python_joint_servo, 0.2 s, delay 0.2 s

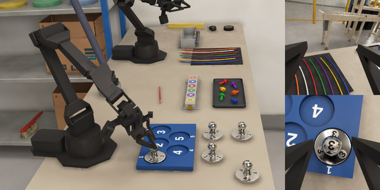R joints -24 -26 150 34 36 115, 315 -511 78, 48 14 -86, 29 -96 0, 50. L joints -77 -45 154 79 96 76, 272 507 258, 92 -37 -14, -36 -93 10, 66. Camera 611 -1611 777, -25 87 -42, 97 24 -8
right.servo_j([-0.422, -0.448, 2.621, 0.586, 0.635, 2.006])
right.gripper.move(0.050)
left.servo_j([-1.351, -0.782, 2.679, 1.385, 1.676, 1.319])
left.gripper.move(0.066)

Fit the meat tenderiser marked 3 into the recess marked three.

right.servo_j([-0.407, -0.340, 2.660, 0.726, 0.515, 1.849])
